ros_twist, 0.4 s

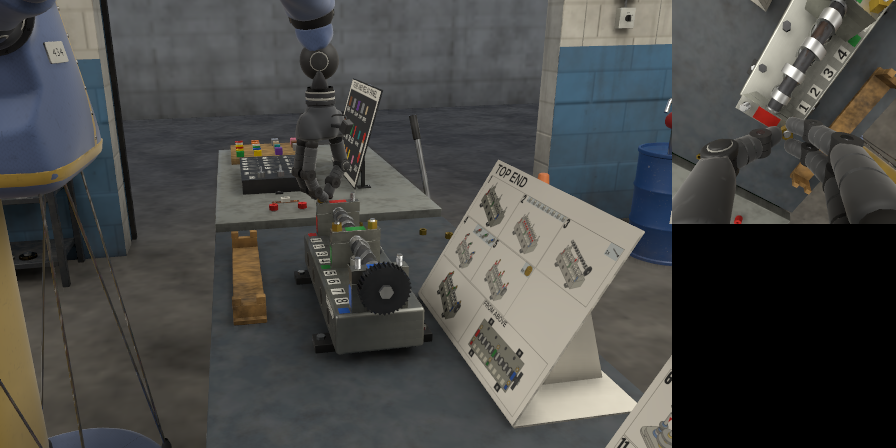R 668 -115 181, 0 1 -100, -84 -55 -1, 3, tips 0 -14 176, 15 12 178, -15 11 177. Base. Camera 561 -1335 513, 10 94 -31, 99 -11 -2

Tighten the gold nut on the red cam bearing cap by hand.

twist: {linear: {x: 0.001, y: -0.008, z: 0.000}, angular: {x: 0.01, y: 0.00, z: -1.80}}
gripper: {position: 0.000}
thumb: {thumb_x: 0.000, thumb_y: -0.003, thumb_z: 0.000}
index: {index_x: 0.000, index_y: 0.000, index_z: 0.000}
middle: {middle_x: 0.000, middle_y: 0.002, middle_z: 0.001}
cmd_vel: {linear: {x: 0.000, y: 0.000}, angular: {z: 0.000}}
